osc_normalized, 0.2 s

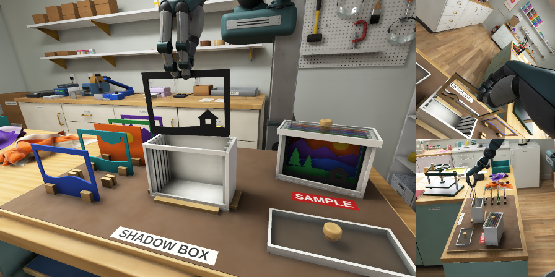R 77 670 258, 3 7 -100, 1 100 7, 0, tips 15 41 124, 21 54 125, 4 56 124. Base. Camera -62 980 263, 30 -89 -34, -95 -30 -3

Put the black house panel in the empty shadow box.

[0.002, -0.004, -0.001, 0.000, 0.000, 0.000, 0.99, 0.000, 0.000, 0.000, 0.000, 0.000, 0.000, 0.000, 0.000, 0.000, -0.034, 0.000, 0.000]
